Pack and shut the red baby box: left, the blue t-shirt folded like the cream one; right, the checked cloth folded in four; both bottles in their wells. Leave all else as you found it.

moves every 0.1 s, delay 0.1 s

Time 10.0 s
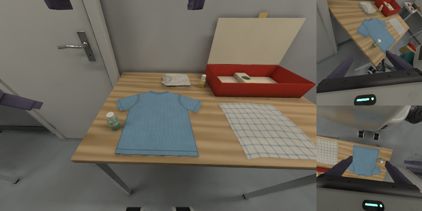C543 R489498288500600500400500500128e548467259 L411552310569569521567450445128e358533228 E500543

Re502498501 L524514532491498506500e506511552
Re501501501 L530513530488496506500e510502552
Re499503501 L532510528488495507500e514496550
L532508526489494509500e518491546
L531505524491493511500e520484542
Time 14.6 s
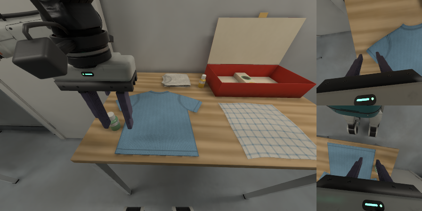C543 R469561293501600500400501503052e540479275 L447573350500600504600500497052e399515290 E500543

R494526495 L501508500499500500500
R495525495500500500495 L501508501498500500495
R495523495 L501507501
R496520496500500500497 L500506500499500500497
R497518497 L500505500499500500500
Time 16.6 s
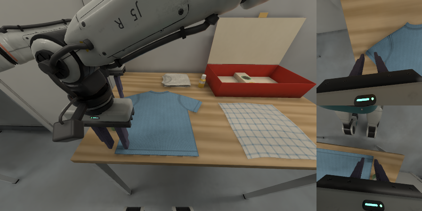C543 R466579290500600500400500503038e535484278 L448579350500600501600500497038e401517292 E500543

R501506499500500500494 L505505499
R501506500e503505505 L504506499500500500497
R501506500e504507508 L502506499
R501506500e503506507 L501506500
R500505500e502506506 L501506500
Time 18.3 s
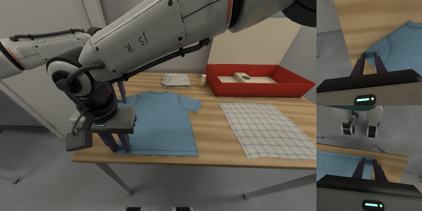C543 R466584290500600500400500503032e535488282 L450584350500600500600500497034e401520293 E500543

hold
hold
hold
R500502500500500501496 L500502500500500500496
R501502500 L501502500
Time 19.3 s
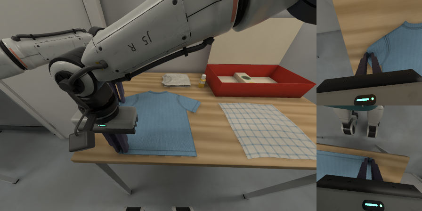C543 R467584290500600500400500503014e537488282 L451584350500600501600500497015e402520293 E500543

R503502500 L503502500
R503502500500500500497 L503502500499500500497
R504502500 L503502500
R504502500500500500495 L503502500500500500495e502496500
R503502500 L503502500
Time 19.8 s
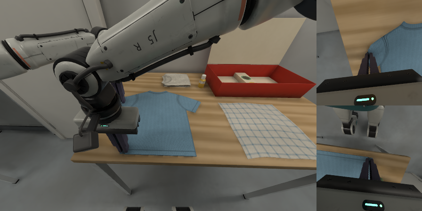C543 R469584290499600500400499503003e538487282 L452584350500600500600500497003e403519293 E500543

R503502500 L503502500
R503502500 L503502500
R503502500 L503502500
hold
hold
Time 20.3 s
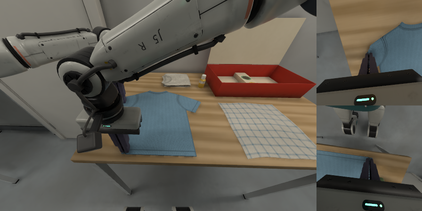C543 R470584290499600500400499503003e539487282 L454584350500600501600500497003e404519294 E500543

hold
R501500500 L501497500500500500500
R501499500500500501500 L501493499501500500500
R501498500 L502489499502500501500
R501496500500500502500 L502487500502500501500
R501495500500500502500 L504486500502500501500
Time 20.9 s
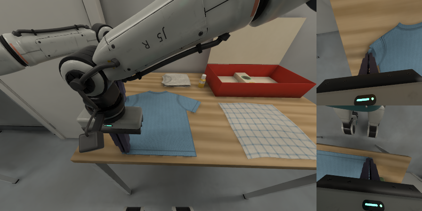C543 R470583290498600500400498503003e541486282 L455580350499600503600501497003e404517293 E500543

R500495500500500502500 L505486500502500501500
R500496500500500502500 L506486500503500502500
R501496500500500503500 L507486500503500502500
R502495500500500505500 L510486500503500503500
R502495500500500506500 L512486500504501504500
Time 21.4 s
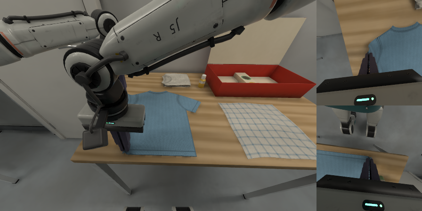C543 R470581290493600501400493503003e546485282 L458572350496600508600504497003e407512293 E500543

R503495500500500506500 L515486500504501505500
R504496500500500506500 L517487499504500505500
R505496500500500507500 L518490500504500505500
R505497500500500508500 L519492500505501505500e520489502
R505497500500500509500 L520494499505501505500e520489501
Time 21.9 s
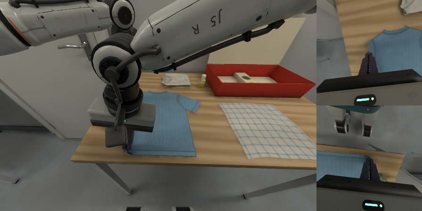C543 R473578290480598501402480503003e557484283 L467566349487598516599514497003e417507294 E500543

R506497500500500509500 L521495499504501505500
R506498500500500509500 L520497500504500505500
R505499500500500509500e523502498 L520499500504500505500
R505500500500500509500e522502498 L521501499504501505500
R505500500500500508500 L521504499504502505500
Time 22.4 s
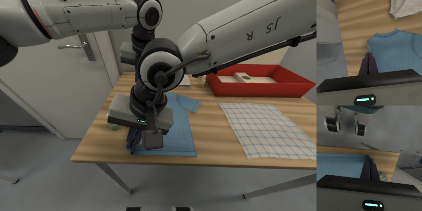C543 R475577289463593501407463503003e570485282 L478564349478595523597523497003e430504296 E500543

R505501500500500508500 L520507500504501505500
R504502500500500508500 L519509500503501505500
R504502499500500507500 L518510500503501505500
R504502499500500507500 L517511499503501505500
R503501500500500507500 L515511500503501504500
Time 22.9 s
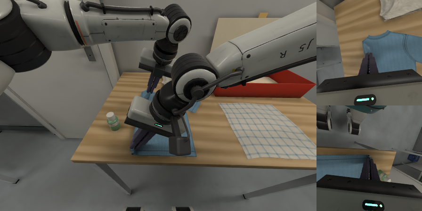C543 R478578289450587502413450503003e581489282 L489568349469590530594533497003e443506296 E500543

R503502500500500507500 L513511500502501504500
R502502500500500506500 L511511500502501503500
R502502500500500505500 L510512500502501503500
R502502500500500505500 L509512500502501503500
R502502500500500505500 L508511500e513504499
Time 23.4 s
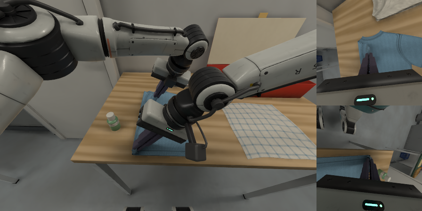C543 R479579289440580502420440503003e588493281 L496575349464587534592540497003e452510296 E500543

R502502499500500504500 L506510499501501502500e512503499
R502502499500500503500 L505508499501501502500
R501500500500500502500 L502505500501500501500
L501502500
hold
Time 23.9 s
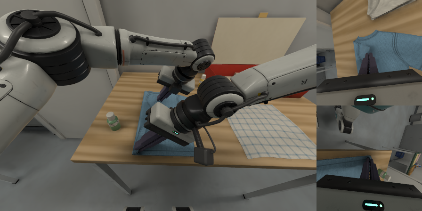C543 R480579289436577502423436503003e591495281 L498579348461585536591542498003e455511296 E500543

L500500500
hold
R500500500500500500510 L500500500500500500510
R500500500500500498503 L500500500499500499503
R500500500500500497506 L501500500499500498506
R501500500500500496500
R501500500500500495504 L502501500499500498500
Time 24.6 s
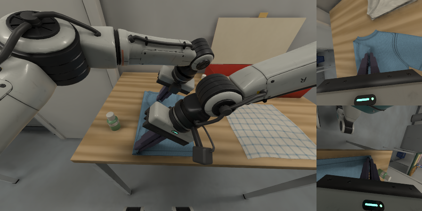C543 R480580289438579502421438503004e589493281 L498579348463586535591541497013e455511296 E500543

R502500500500500493500 L502501500499499497500
R502501500500500492506 L502501500499499496516
R503500501500500492500e487491499 L503500500499500496500
R503500500499500492505 L504500500499500496506
R504500500500500492500 L505500500499499495500
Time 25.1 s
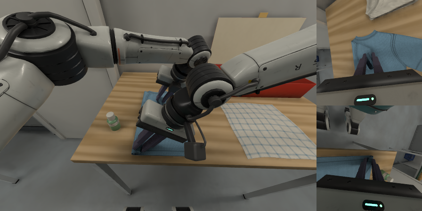C543 R482580289450587501413450503024e583489281 L500579348468589533594535497027e452511297 E500543

R504500500500500491500 L505501500498499495500
R505500500500500491500 L505501500498500495500
R506501499500500491504 L506501500498500495505
R507501500500500491500 L508500499498500495500
R508501500499500491500 L509500500499499494500
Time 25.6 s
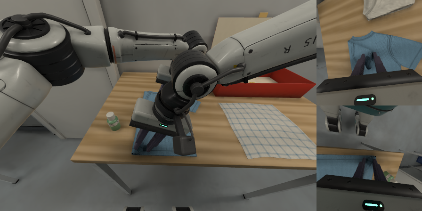C543 R484580289465594501406465503028e576485281 L503580348476593530597526497032e450512298 E500543

R509501500500500491500 L511501500499499495500
R511501499500500492503 L512500499498500496500
R513500500500500493500e495494496 L514499498499500496500
R513500500500500493500 L514499499499500496503
R512500500500500494500 L512499499499500497500
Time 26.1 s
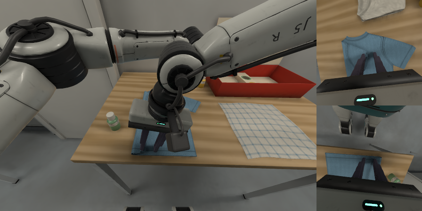C543 R490580289480598501402480503031e572483279 L510580348484595527599517497032e452514298 E500543

R511499500499500494500 L510498499500500497500
R510496500499500495500 L509495498500500497500
R507492499500500496500 L506491498500500497500
R506490500500500497500 L505489497
R506489500500500497500 L504489497500500498500e500491497
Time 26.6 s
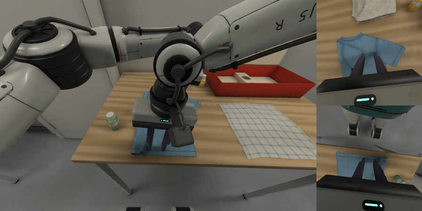C543 R496578289489599500401489503031e572481278 L514577347490596526599511497035e453513297 E500543

R505489500 L504489497500500498500
R503490499500500498500 L502490498
R502494500 L501494499500500499500
hold
hold
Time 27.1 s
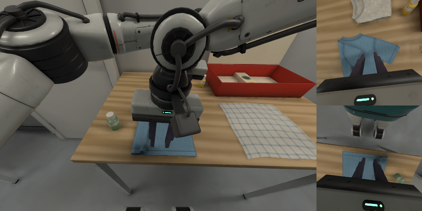C543 R498573289493600500400493503031e572480277 L516572346492596527600509497035e453510296 E500543

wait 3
R500501500
hold
hold
R500500501
hold
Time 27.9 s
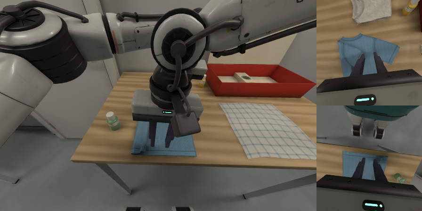C543 R498573289493600500400493503031e572480277 L516572346492596527600509497035e453510296 E500543

R501500500
R507499499e505497496 L496499500
R515498500 L492498499499500499500
R520498500 L490498499499500498500
R522498500500500499500 L489499498499500498500
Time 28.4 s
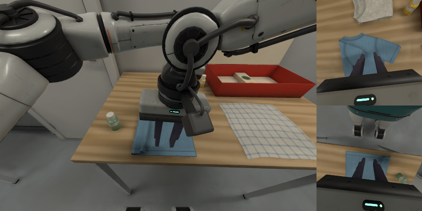C543 R503573289493600500400493503031e578480275 L513571345494596526600507497035e449510297 E500543

R524497501 L488498497498500498500
R526497501 L487497496498500498500
R528497502500500499500e524503488 L487498495498500498500
R529497503e524503487 L487498494498500498500
R531497503e526507487 L487497492498500497500
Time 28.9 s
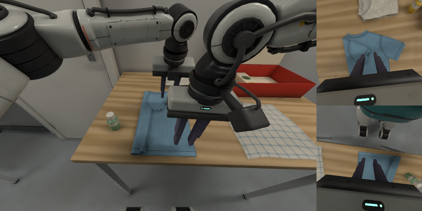C543 R518571290494600500400494503031e592483269 L506570343498597523600503497035e438509298 E500543

R532497504500500499500e527509487 L488497491498500497500
R535498507e528512486 L489498488497500499500
R538497512e528515486 L489498484496500500500
R541497519e527517486 L488498478495500500500
R541497526e523517489 L488498473495500500500
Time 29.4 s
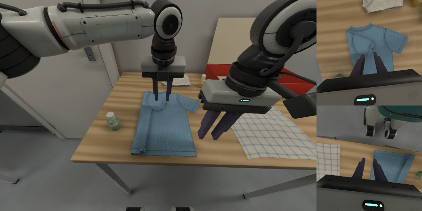C543 R538569296494600500400494503031e608491261 L499569335501598517600500497035e428508297 E500543

R538498532e516515494 L490498469495500500500
R533498535 L493499467495500501497
R521499535500500498500 L496500467494499501497
R509500536 L500500467495500500500
R501501537501500497500 L506501466495500500500
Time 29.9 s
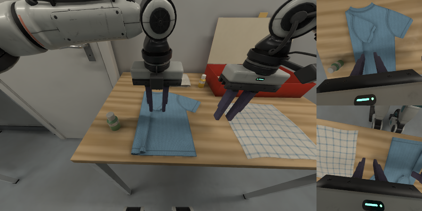C543 R553568314494600499400494503031e611496263 L496568317500600509600500497032e422507296 E500543

R498502538501500497503e477495523 L512502465496500500500e509495499
R496504538501500498500e475496523 L517503466496500500500e514494500
R494504536501500498500 L519504468496500500500
R493504531501500498500 L520505473496500500500
R493504525501500498500 L519505478497500500500
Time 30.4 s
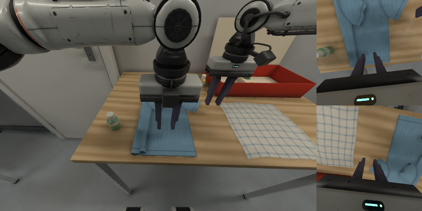C543 R551570333499600499400499503032e599495276 L505570299500600502600500497032e430505296 E500543

R493505521 L518505483498500500500
R493506517 L516506486
R493507514 L516507488
R493507513 L515507489
R493507511 L514507491
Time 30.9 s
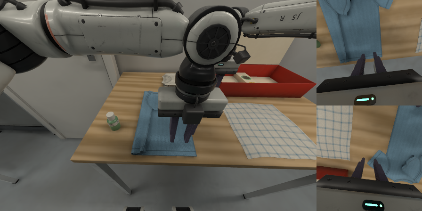C543 R547574343500600500400500503034e591498283 L514573291500600501600500497032e439506297 E500543

R493507509 L513508493
R493507507 L513508495
R494507506 L512507496
R495506504 L510506497
R495505502 L508505499
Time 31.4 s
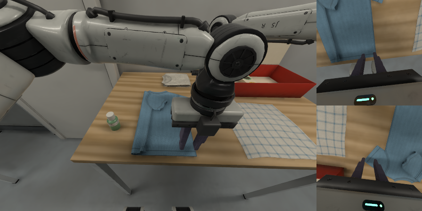C543 R543577346500600500400500503034e588500286 L521577288500600500600500497032e446508297 E500543

R497503501 L505503500
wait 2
R500500500
hold
R500502500 L501501499
R499503499e498498500 L501503499
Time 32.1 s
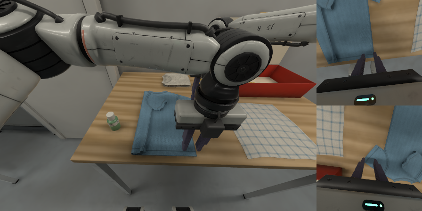C543 R543578347500600500400500503034e587501287 L522578288500600500600500497032e448508297 E500543

R499505499e499498500 L501505499
R499506499 L501506499
R500507499 L501507500
R501507500 L500507500
R500507500 L500506500
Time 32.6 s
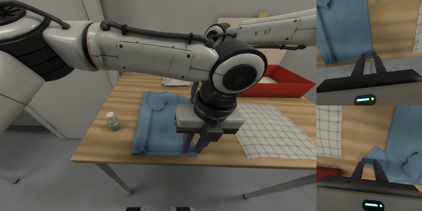C543 R542582346500600500400500503034e587501287 L523582288500600500600500497032e448510297 E500543

R500506500 L500506500
R500505500 L500505500
R500504500 L500504500
hold
R500502500500500500495 L500502500500500500496
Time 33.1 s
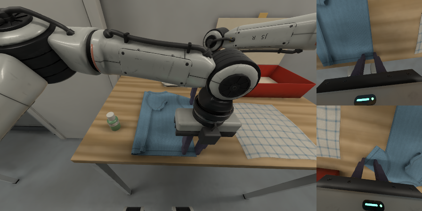C543 R542584346500600500400500503034e587502288 L523584288500600500600500497032e448511298 E500543

R499502500
R498502500500500500490 L498501500500500500490
R497502500
R497502500499500500490 L498502501500500500497
R497502500499500500495 L497501501
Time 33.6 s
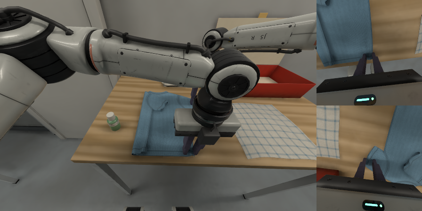C543 R542584346500600500400500503024e587502288 L522584288500600501600500497019e448511298 E500543

R497502500500500500490 L497501500500500500495
R497502500 L497502500
R497502500500500500496 L497501500500500500496e497497499
R497502500 L496501501
R497502499500500501497 L497502501500500500497
